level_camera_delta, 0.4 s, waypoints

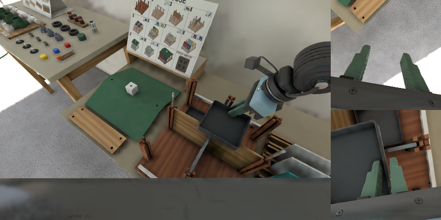R 218 361 246, -30 93 19, 57 1 82, 14. L -410 209 243, -1 100 -1, 2 -1 -100, 50. Base. Head 0 56. Camera 1312, 0 82 57, 100 0 0

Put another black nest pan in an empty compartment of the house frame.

R460497527501500500500 L500500500 B500500500
